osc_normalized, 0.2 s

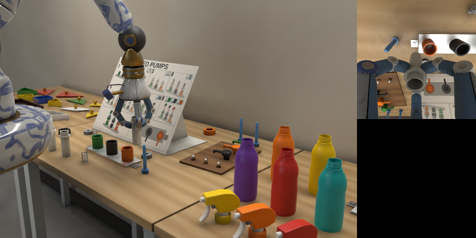R 426 -107 112, 1 0 -100, 50 87 1, 21, tips 0 -21 131, 15 9 131, -15 9 132. Base. Camera -227 -952 435, 67 69 -27, 71 -70 -1

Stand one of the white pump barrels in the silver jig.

[-0.054, 0.134, -0.022, -0.013, 0.005, -0.014, 0.92, 0.000, -0.001, 0.006, 0.006, 0.000, 0.006, -0.006, -0.001, 0.006, 0.000, 0.000, 0.000]
